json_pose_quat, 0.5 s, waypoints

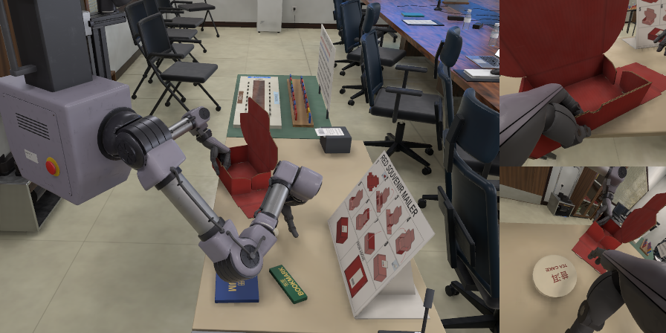R 445 -355 822, -1 -3 -100, 51 86 -3, 96, tips 15 -37 107, 29 132 105, 5 133 105, -19 133 101, -45 125 82. L 611 28 807, -37 -27 -89, -77 62 14, 0, tips 15 -39 124, 21 -50 125, 5 -51 124, -11 -50 122, -28 -49 109. Base. Camera -587 -957 1664, 72 51 -47, 58 -81 1
{"right": {"position": [0.445, -0.355, 0.822], "rotation": [0.003, -0.262, -0.965, 0.014], "gripper": 0.096, "thumb": [0.015, -0.037, 0.107], "index": [0.029, 0.132, 0.105], "middle": [0.005, 0.133, 0.105], "ring": [-0.019, 0.133, 0.101], "little": [-0.045, 0.125, 0.082]}, "left": {"position": [0.611, 0.028, 0.807], "rotation": [0.230, 0.436, -0.869, 0.038], "gripper": 0.000, "thumb": [0.015, -0.039, 0.124], "index": [0.021, -0.050, 0.125], "middle": [0.005, -0.051, 0.124], "ring": [-0.011, -0.050, 0.122], "little": [-0.028, -0.049, 0.109]}, "base": [0.000, 0.000, 0.000]}

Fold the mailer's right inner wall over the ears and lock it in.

{"right": {"position": [0.440, -0.352, 0.800], "thumb": [0.015, -0.037, 0.106]}, "left": {"position": [0.613, 0.033, 0.823], "rotation": [0.290, 0.424, -0.855, 0.069], "thumb": [0.021, -0.077, 0.102], "index": [0.019, -0.029, 0.114], "middle": [0.005, -0.042, 0.120], "ring": [-0.010, -0.041, 0.118], "little": [-0.029, -0.049, 0.109]}}
